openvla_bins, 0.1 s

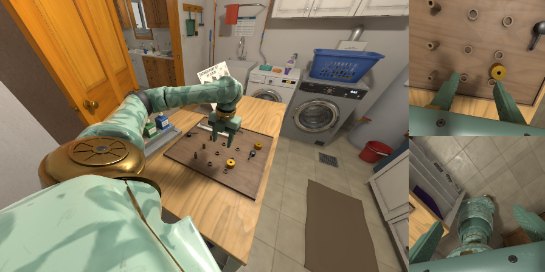R 354 163 162, 0 78 63, 57 52 -64, 110. L 71 22 554, -1 77 64, 84 35 -42, 54. Base. Head 55 39. Camera 490, 0 -78 -63

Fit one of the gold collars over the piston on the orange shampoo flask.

128 128 128 128 128 128 255 136 141 131 128 126 126 124 128 128 128 128 128
